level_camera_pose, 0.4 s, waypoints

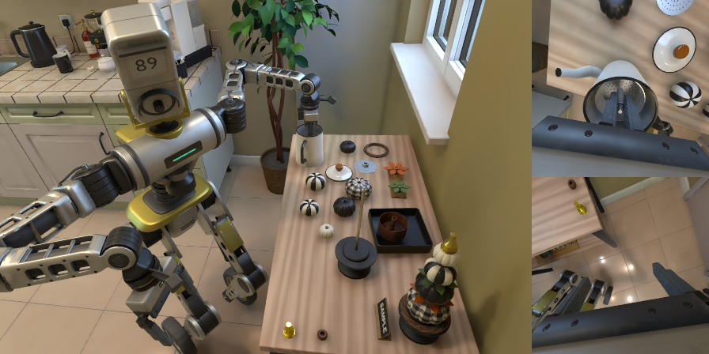R -237 666 392, 29 95 -8, -27 0 -96, 108. L 114 716 1142, 0 100 0, -2 0 -100, 12. Base. Camera 831, -5 62 78, 100 8 0
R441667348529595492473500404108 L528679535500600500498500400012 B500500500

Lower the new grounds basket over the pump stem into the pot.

R441667348529596492473500404108 L528679535500600500498500400030
